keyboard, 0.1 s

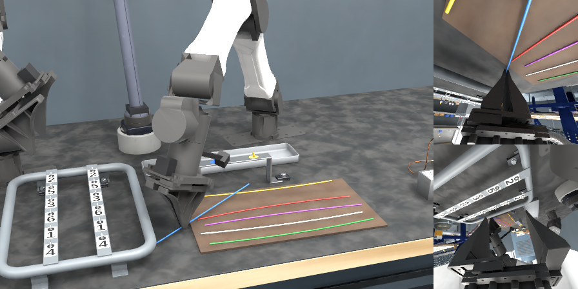R -343 394 959, 57 81 8, -3 -8 100, 75. L -65 512 858, -26 92 -28, 75 1 -66, 2. Camera 1377, -1 39 92, 100 2 0

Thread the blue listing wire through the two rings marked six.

L> r2 w1 x1
